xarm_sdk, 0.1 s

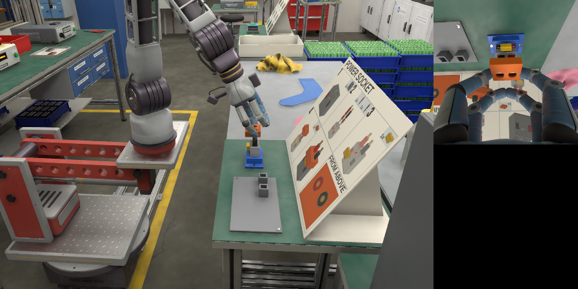R 705 -286 112, 47 0 -88, 1 100 0, 41, tips 18 -27 146, 18 30 146, -18 5 140, -18 -5 140. Camera 673 -1120 517, -9 87 -49, 100 9 -2
arm.set_servo_cartesian([704.8, -286.1, 111.9, -180.0, 28.0, 179.5])
arm.set_gripper_position(277)
arm.move_thumb(18.4, -27.4, 146.0)
arm.move_index(18.4, 29.7, 146.4)
arm.move_middle(-18.4, 5.4, 140.0)
arm.move_ring(-18.4, -5.2, 139.8)

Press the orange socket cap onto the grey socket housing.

arm.set_servo_cartesian([706.8, -285.2, 105.8, -180.3, 27.6, 179.8])
arm.set_gripper_position(179)
arm.move_thumb(18.4, 2.5, 134.3)
arm.move_index(18.4, -13.3, 127.4)
arm.move_middle(-18.4, -9.5, 132.0)
arm.move_ring(-18.4, 9.7, 131.9)
